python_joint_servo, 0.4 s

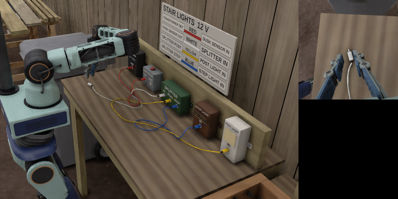R joints 12 81 80 106 -76 59 -21, 372 394 921, -12 33 -94, 94 34 -1, 28. Torso joints 425. Base. Camera -215 -1240 1778, 44 74 -51, 87 -49 3
arm.servo_j([0.211, 1.409, 1.397, 1.843, -1.327, 1.025, -0.359])
arm.gripper.move(0.028)
torso.move(0.425)
base.move(0.000, 0.000, 0.000)

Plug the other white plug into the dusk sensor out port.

arm.servo_j([0.212, 1.447, 1.348, 1.837, -1.375, 0.989, -0.381])
torso.move(0.423)
